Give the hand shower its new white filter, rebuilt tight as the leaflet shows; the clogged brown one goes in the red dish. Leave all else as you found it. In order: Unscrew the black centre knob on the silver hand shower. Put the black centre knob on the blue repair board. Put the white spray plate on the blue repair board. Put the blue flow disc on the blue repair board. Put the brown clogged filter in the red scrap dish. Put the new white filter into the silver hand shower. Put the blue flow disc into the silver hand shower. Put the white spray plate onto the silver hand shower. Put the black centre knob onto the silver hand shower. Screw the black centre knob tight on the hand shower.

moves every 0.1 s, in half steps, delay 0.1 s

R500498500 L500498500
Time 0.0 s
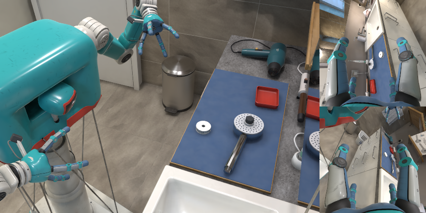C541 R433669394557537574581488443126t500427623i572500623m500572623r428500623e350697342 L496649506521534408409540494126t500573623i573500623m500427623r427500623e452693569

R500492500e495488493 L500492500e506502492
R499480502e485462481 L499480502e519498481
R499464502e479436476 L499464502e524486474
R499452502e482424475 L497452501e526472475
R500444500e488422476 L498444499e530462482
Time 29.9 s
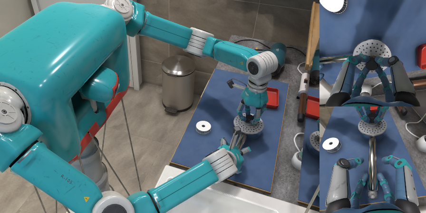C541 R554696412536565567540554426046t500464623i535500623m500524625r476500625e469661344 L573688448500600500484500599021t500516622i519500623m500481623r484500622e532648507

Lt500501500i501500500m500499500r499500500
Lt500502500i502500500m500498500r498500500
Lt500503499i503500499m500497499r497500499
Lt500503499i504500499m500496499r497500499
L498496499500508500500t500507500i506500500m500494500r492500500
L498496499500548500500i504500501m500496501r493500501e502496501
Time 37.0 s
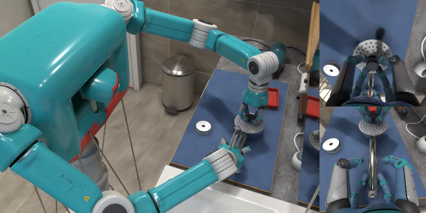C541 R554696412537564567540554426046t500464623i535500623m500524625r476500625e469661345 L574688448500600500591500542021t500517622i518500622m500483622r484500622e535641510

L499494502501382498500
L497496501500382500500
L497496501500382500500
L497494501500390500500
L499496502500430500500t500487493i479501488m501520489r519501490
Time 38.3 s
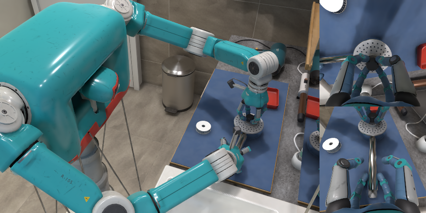C541 R554696412537564567540554426046t500464623i535500623m500524625r476500625e469661345 L574688448500600500484500599024t500518622i520500623m500481623r483500622e533648507

Lt500504500i503500500m500497500r496500500
L497496501500508500500t500505501i504500500m500495500r493500501
L497496501500548500500t500504501m500495500e501496503
L497498501498592499500t500503501
L498498499498612499500r497500500
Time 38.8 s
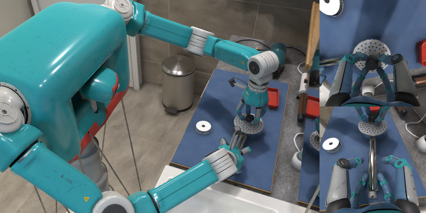C541 R554696412537564567540554426046t500464623i535500623m500524625r476500625e469661344 L574687449500600500499500600035t500524623i525500623m500476623r477500623e533647507

L497498501500616500500
L497496501501618498500t500501500
L498496499501618498500
L499496502500618500500
L499498502500618500500
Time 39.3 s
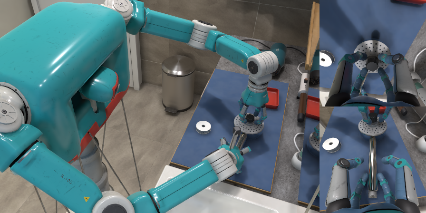C541 R554696412537564567540554426046t500464623i535500623m500524625r476500625e469661345 L574687448501600500587499549039t500526623i526500623m500474623r474500623e535641510

L499498502500618500500e503490504
L498496499500618500500
L498496499500616500500
L497496501500616500500
L497498501500618500500
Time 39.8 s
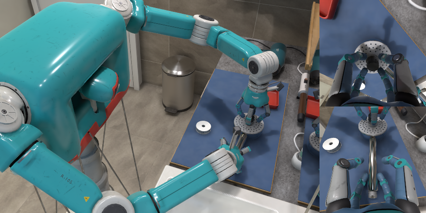C541 R554696412536564567540554426046t500464623i535500623m500524625r476500625e469661345 L574687448500600500584500446039t500526623i526500623m500474623r474500623e536637511

L497496501500618500500
L499496502500618500500
L498496499500618500500
L500496500498616499500
L499496502498608499500
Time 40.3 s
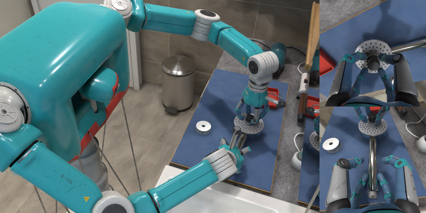C541 R554696412536564567540554426046t500464623i535500623m500524625r476500625e469661345 L574687448500600500490500400039t500526623i526500623m500474623r474500623e537633511

L497498501500570500500
hold
L498498499500504500500
L499496502
Lt500496500i496500500m500503500r504500500
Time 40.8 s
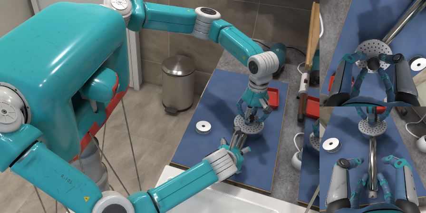C541 R554696412536564567540554426046t500464623i535500623m500524625r476500625e469661345 L574687448500600500442500419039t500526623i526500623m500474623r474500623e538631512

L496496500t500488500i489500500m500511500r511500500
L492498498t500488500i489500500m500511500r511500500
Lt500494500
Lt500497497i494500496m500506496r506500496
Lt500488492i482500489m500518489r518500489
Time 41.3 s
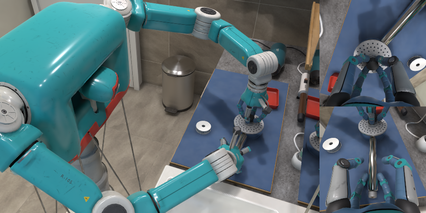C541 R554696412537564567540554426046t500464623i535500623m500524625r476500625e469661345 L573687448500600500442500419024t500518624i519500624m500481624r481500624e538631512

Lt500483489i476500484m500523484r524500484
Lt500487492i482500489m500517489r518500489
L497494501501492498500t500488493i483500490m500517490
L497494501501452498500m500516491r517500490
L499494502500410500500e496516498
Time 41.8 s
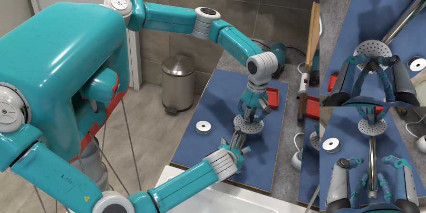C541 R554696412536564567540554426046t500464623i535500623m500524625r476500625e469661345 L573688448500600500444500417022t500517622i517500622m500482621r482500622e538632512

L500496500498390499500
L499496502498386499500
L497494501500386500500
L497496501500384500500
L498496499500384500500
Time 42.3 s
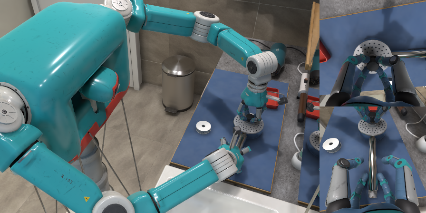C541 R554696412536564567540554426046t500464623i535500623m500524625r476500625e469661345 L573688448500600500534500406022t500517622i517500622m500482621r482500621e537635512

L497496501500384500500
L497494501500386500500
L497496501500386500500
L497496501500384500500e494520495
L497494501500384500500
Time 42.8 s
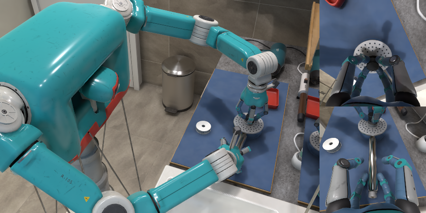C541 R554696412536564567540554426046t500464623i535500623m500524625r476500625e469661345 L573688448500600500599500485022t500517622i517500622m500482621r482500621e536639511

L498488499498386499500
L497486501500394500500i482501490m500518491r519501490
L497490501500432500500t500485492i479501487m500521488r521501488
L500494500500474500500t500483490i476501485m500523486r524501485
Lt500485492i478501487m500521488r522501487
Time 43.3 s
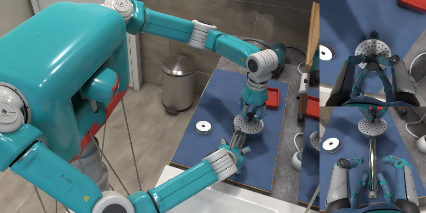C541 R554696412536564567540554426046t500464623i535500623m500524625r476500625e469661345 L573686448500600500571500570022t500517622i517500621m500482621r482500621e535642510

Lt500489494i483501491m500516492r517501491
L497496501i483501491r517501491
L496484503500506500500i483501491r517501491
L493472505500512500500i483501491r517501491
L484470514500522500500
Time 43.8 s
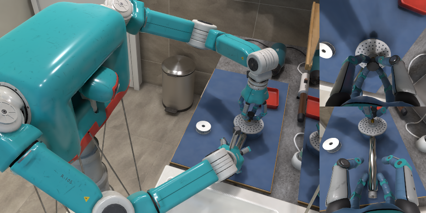C541 R554696412536564567540554426046t500464623i535500623m500524625r476500625e469661345 L573684449500600500572500569022t500518622i517500621m500482621r482500621e535642510

L471476526500534500500e500480540
L457486543500544500500e492480563
L445494555500552500500e482492574
L438510560500554500500
L441526557500552500500
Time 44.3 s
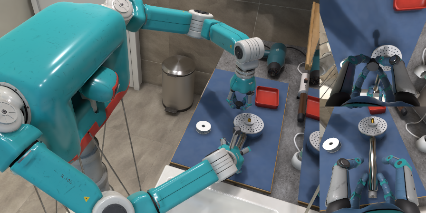C541 R554696412536564567540554426046t500464623i535500623m500524625r476500625e469661345 L563681459500600500593500538022t500518622i517500621m500482621r482500621e533638522

L458552542500542500500
L476574526502530501500i483501491r517501491
L489572512502516501500i483501491r517501491
L495554504500506500500i483501491r517501491
L497534501i483501491r517501491
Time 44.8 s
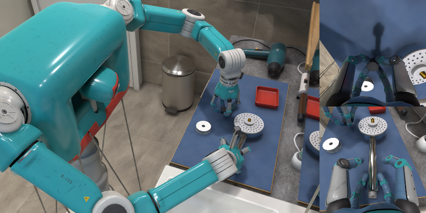C541 R554696412536564567540554426046t500464623i535500623m500524625r476500625e469661345 L555697467500600500600500510022t500517622i517500621m500482621r482500621e527643534

L498520499i483501491r517501491
L498510499i483502491r517502491
Li483502491m499516492r517502491
Lt500488494i482502490m499518491r519502490
Li483502491m499516492r517502491
Lt500491496i487501494m499513494r513501494
Lt500497499i495500498m500504498r505500498
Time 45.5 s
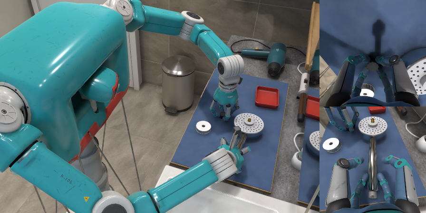C541 R554696412537564567540554426046t500464623i535500623m500524625r476500625e469661345 L555701466500600500600500510022t500517621i517500621m500482621r482500621e526645533

L499496502t500501500i501500500m500499500r499500500
Lt500502500i502500500m500498500r498500500
Lt500503500i503500500m500497500r497500500
Lt500504500i504500500m500496500r496500500
L498496499t500511501i511500501m500490501r490500501
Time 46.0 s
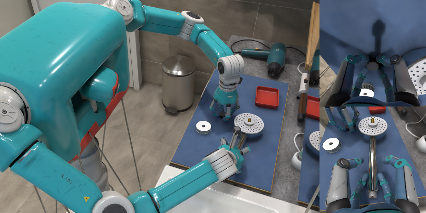C541 R554696412537564567540554426046t500464623i535500623m500524625r476500625e469661345 L555701467500600500600500510028t500520622i520500622m500479622r479500622e526645533

L498488499
L498476499i508500501m500493501r492500501
L499464502t500503500
L497454501i502500500m500497500
L499436497500494500500t500501500m500498500
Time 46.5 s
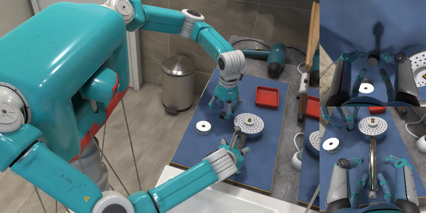C541 R554696412536564567540554426046t500464623i535500623m500524625r476500625e469661345 L555695467500600500600500510048t500531623i530500623m500470623r469500623e526643534

L505422494500486500500i501500500
L518422482500476500500
L531434466500466500500
L543458452500456500500e530474446
L553480446500450500500e529476439
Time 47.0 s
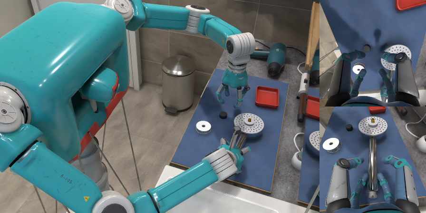C541 R554696412537564567540554426046t500464623i535500623m500524625r476500625e469661345 L560678461500600500595500530050t500531623i531500623m500468623r469500623e531636529

L552494448500448500500
L546504454498452499500
L534520466498460499500
L523540478500468500500
L510552489501480498500
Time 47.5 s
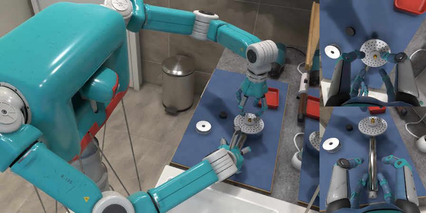C541 R554696412537564567540554426046t500464623i535500623m500524625r476500625e469661345 L572680449500600500574500567050t500531623i531500623m500468623r469500623e537634513

L502552496
L499540502
L496526503
L497510501
hold
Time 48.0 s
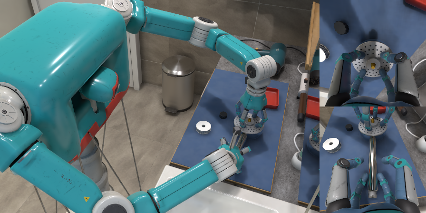C541 R554696412537564567540554426046t500464623i535500623m500524625r476500625e469661345 L573691448500600500570500572050t500531623i531500623m500468623r469500623e535640511

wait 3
Li501500501m500500501
hold
hold
L500500500t500492500i492500500m500507500r508500500
L501500498t500489500i488500500m500512500r512500500
Lt500489500i487500500m500512500r512500500
Lt500489500i487500500m500512500r512500500
Lt500498498i497500498m500503498r503500498
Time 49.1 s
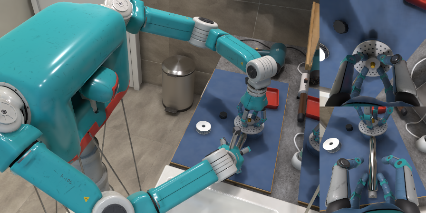C541 R554696412537564567540554426046t500464623i535500623m500524625r476500625e469661345 L573691448500600500570500572032t500523624i523500624m500478624r478500624e536640510

L499500502t500493496i490500494m500509495r510500494
Lt500488492i483500489m500516490r518500489
Li483500491
L497488501r516500492
L497476501t500488495m500514494
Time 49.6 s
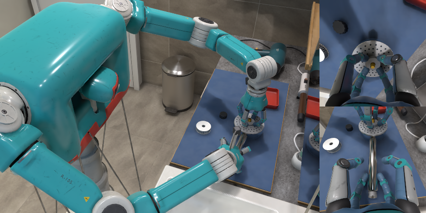C541 R554696412536564567540554426046t500464623i535500623m500524625r476500625e469661345 L573691448500600500570499572029t500522622i521500622m500480622r479500622e536640510

L500462500
L497456505i484501493
L486454531
L477458562
L469476590
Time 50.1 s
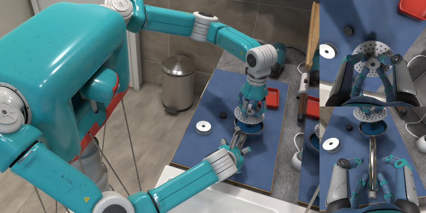C541 R554696412536564567540554426046t500464623i535500623m500524625r476500625e469661345 L572681452501600500570499572029t500522622i521500622m500480622r479500622e536636514

L465496603
L463512607i484501493r515501493
L464520605i484501493r515501493
L464524605i484501493r515501493
L465526603i484502493r515502493
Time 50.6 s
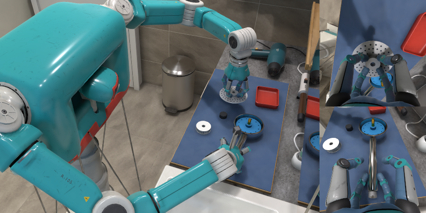C541 R554696412536564567540554426046t500464623i535500623m500524625r476500625e469661345 L563683480501600500570500572029t500522622i521500622m500480622r479500622e526634540

L468538592i484502493r515502493
L474550572i484502493r515502493
L485552542i484502493r515502493
L494546515i484502493r515502493
L500532500i484502493r515502493
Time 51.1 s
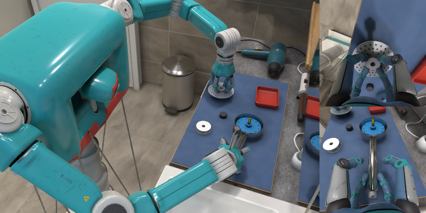C541 R554696412536564567540554426046t500464623i535500623m500524625r476500625e469661345 L557696498500600500570500572029t500522622i521500622m500480622r479500622e514631556

L498520499i484502493r515502493
Li484502493r515502493
Li484503493r515503493
L500498500i484503493r515503493
Li484503493r515503493
Lt500491496i487502495m500510496r512502495
L498496499t500497499i496501499m500504499r504501499
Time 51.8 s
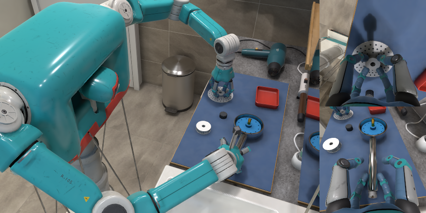C541 R554696412537564567540554426046t500464623i535500623m500524625r476500625e469661345 L557700498500600500570500572029t500522622i521500622m500480622r479500622e513634555

Lt500501500i501500500m500499500r499500500
Lt500502500i502500500m500498500r498500500
L499496502t500503500i503500500m500497500r497500500
Lt500503500i503500500m500497500
L499494502r498500500
L498488499i503500500m500497500r497500500
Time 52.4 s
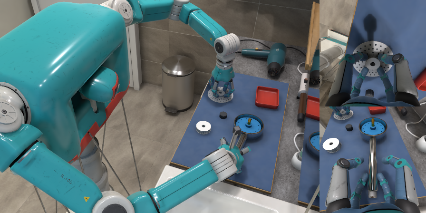C541 R554696412537564567540554426046t500464623i535500623m500524625r476500625e469661345 L557700498500600500570500572036t500526623i525500623m500476622r476500622e513634555

L498480499t500501500m500497500r497500500
L497468501t500502500i502500500m500497500r497500500
L499458497m500497501
L507448479
L513442457r499500501
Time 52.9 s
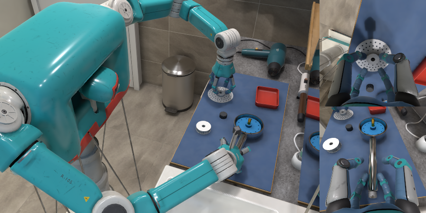C541 R554696412537564567540554426046t500464623i535500623m500524625r476500625e469661345 L557694498500600500570500572042t500528623i528500623m500473623r473500623e514631556

L520450434i501500501
L525460421
L527466413
L527466413
L528468411
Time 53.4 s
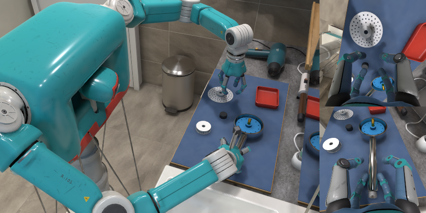C541 R554696412537564567540554426046t500464623i535500623m500524625r476500625e469661345 L563682480500600500570500572044t500529623i529500624m500471623r471500623e525633542

L528472411
L528482411
L527496413
L523518424
L517542441
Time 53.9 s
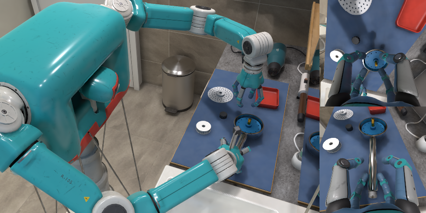C541 R554696412537564567540554426046t500464623i535500623m500524625r476500625e469661345 L571677456500600501570500572044t500529623i529500624m500471623r471500623e536633519

L509562469
L502570492
L499558502
L497536501
L497516501
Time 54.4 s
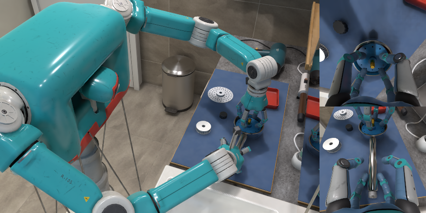C541 R554696412537564567540554426046t500464623i535500623m500524625r476500625e469661345 L573692448500600500570500572044t500529623i529500624m500471623r471500623e536640510

hold
hold
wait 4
L497500501t500493501i491500500m500509500r509500500
L497498501t500489501i487500500m500512500r513500500
Lt500489501i487500500m500513500r513500500
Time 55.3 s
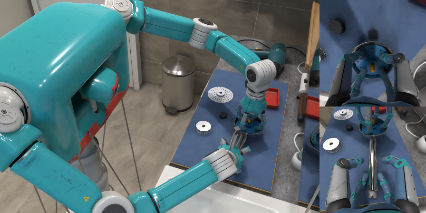C541 R554696412537564567540554426046t500464623i535500623m500524625r476500625e469661345 L573694448501600500570500571038t500525623i526500624m500474624r475500624e535641510

Lt500487499i487500499m500513499r512500499
Lt500495498i493500497m500507497r507500497
Lt500491495i487500493m500512493r513500493
Lt500487492i481500489m500518489r520500488
L499494502i481500489m500518490
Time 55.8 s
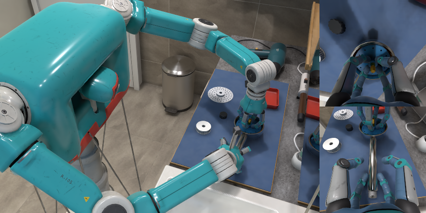C541 R554696412537564567540554426046t500464623i535500623m500524625r476500625e469661345 L573694448501600500570499572018t500516623i516500623m500485622r485500623e535641510

L499482502
L498466499r518500490
L498452499
L498442504
L499444524
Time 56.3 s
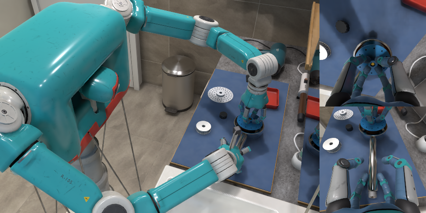C541 R554696412537564567540554426046t500464623i535500623m500524625r476500625e469661345 L573687448501600500570499572017t500516623i515500622m500486622r486500622e536638510

L498454548
L499474572
L499494585
L499516589
L499532580
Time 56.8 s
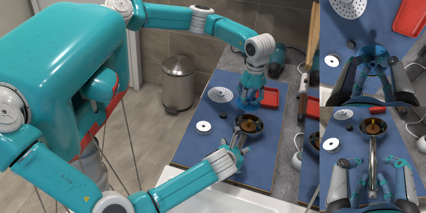C541 R554696412536564567540554426046t500464623i535500623m500524625r476500625e469661345 L574681464501600500570499572017t500515623i515500622m500486622r485500622e534634523

L499552558
L500566534
L499564515
L497550505
L497532501
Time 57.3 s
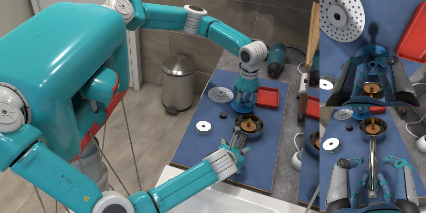C541 R554696412536564567540554426046t500464623i535500623m500524625r476500625e469661345 L574696475500600500570500572017t500515623i515500622m500486622r485500622e529638533

L498520499
hold
hold
hold
Lt500494497i490500496m500509496r510500496
Lt500501500i499500500m500501500r501500500
